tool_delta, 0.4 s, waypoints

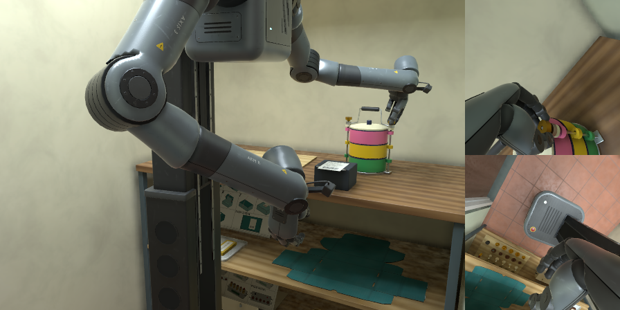R 157 358 879, 46 36 81, -38 91 -18, 35, tips 17 21 124, 26 72 125, 6 73 124, -15 73 121. L 595 199 1488, -27 95 14, -47 0 -88, 16, tips 17 -31 123, 25 -64 125, 6 -63 124, -13 -41 58. Base. Camera 1244, 0 21 98, 100 1 0

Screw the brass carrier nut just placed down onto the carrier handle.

R501500500500500500499t500500500i500500500m500500500r500500500 L500500500499500499509t500505500i500495500m500496500r500501501 B500500500
